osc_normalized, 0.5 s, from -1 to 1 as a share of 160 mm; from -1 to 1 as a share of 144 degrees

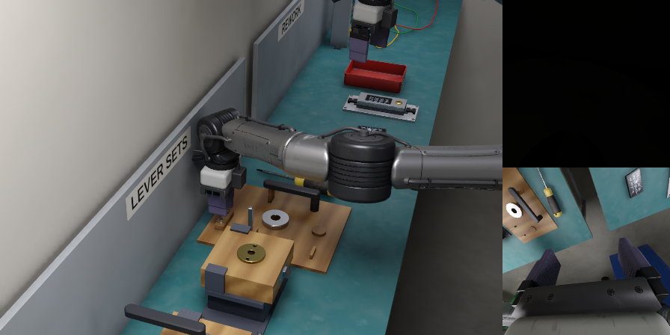R 516 38 313, 0 0 -100, 0 -100 0, 94. L 639 414 65, 0 0 -100, 24 -97 0, 22. Camera -11 1336 861, 45 -72 -53, -84 -55 3

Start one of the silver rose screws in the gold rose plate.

[0.000, 0.000, 0.000, 0.000, 0.000, 0.000, -1.00, -0.001, 0.002, -0.176, 0.000, 0.000, -0.003, 0.54]
